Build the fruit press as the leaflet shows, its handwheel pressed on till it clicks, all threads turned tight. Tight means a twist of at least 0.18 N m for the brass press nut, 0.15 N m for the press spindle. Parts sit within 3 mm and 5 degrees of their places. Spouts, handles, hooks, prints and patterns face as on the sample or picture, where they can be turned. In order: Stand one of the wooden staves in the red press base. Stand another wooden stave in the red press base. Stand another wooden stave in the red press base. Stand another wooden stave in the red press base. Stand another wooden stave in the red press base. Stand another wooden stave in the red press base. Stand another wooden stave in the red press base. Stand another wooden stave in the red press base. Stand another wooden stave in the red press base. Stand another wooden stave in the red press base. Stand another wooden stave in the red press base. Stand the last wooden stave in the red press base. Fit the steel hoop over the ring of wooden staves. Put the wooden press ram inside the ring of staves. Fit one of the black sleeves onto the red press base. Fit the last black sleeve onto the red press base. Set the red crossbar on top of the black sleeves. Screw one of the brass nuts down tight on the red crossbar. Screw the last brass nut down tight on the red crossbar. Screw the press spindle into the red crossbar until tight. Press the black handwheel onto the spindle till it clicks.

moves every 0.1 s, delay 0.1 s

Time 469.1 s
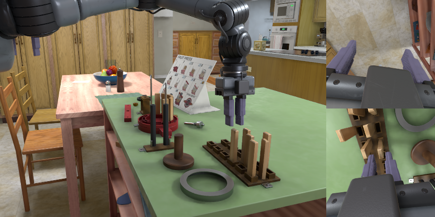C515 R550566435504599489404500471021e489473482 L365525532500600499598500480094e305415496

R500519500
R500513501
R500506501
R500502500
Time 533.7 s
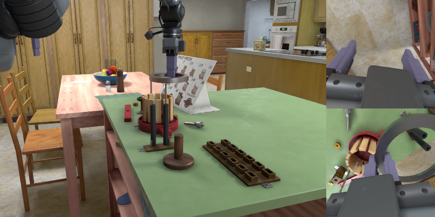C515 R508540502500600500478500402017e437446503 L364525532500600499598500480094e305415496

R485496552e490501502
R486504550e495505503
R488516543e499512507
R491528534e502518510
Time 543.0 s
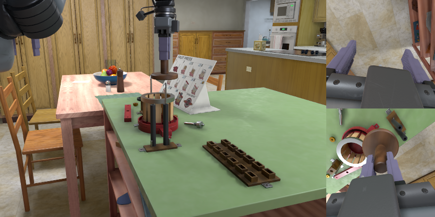C515 R501524491500600499478499402025e429437498 L364525532500600499598500480094e305415496

R490503550e494495497
R491515546e498505505
R492527539e501514511
R495537526e503519514
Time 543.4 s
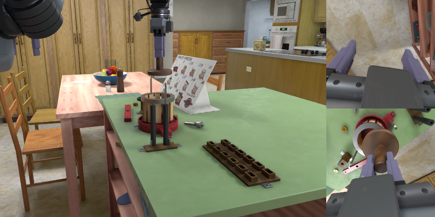C515 R497526513500600500478499402025e426436497 L365524532500600499598500480094e305415496

R498540514e504521515
R499532506e503517511
R500520501e501510506
R500509500e500504503
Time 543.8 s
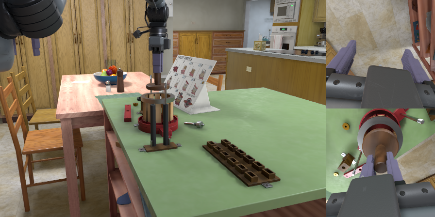C515 R496542521499600500478500402025e428445503 L364525532500600499598500480094e305415496

Re499501501
R501500500500500499500
hold
R500500499
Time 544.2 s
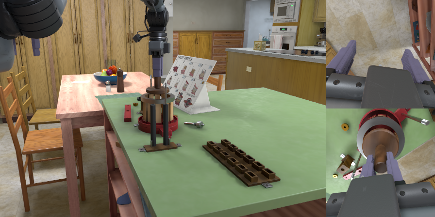C515 R496544521500600500478500402025e428446504 L364525532500600499598500480094e305415496

R500506499
R500514499
R500525499
R500535500
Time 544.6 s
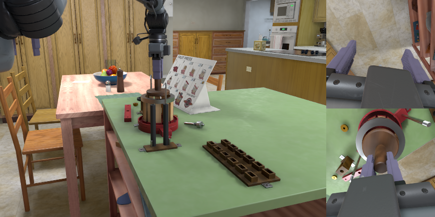C515 R496547521500600500478500402025e428448505 L365525532500600499598500480094e305415496

R499541500e509521510
R499542500e510522509
R500537500e509521508
R500529500
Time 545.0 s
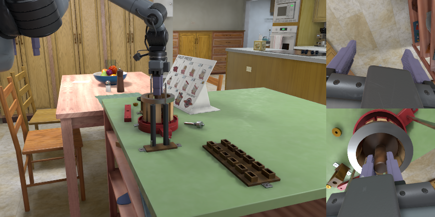C515 R496564521500600500478500402025e432457509 L364524532500600499598500480094e305415496

R500520500
R500513500
R500506500
hold
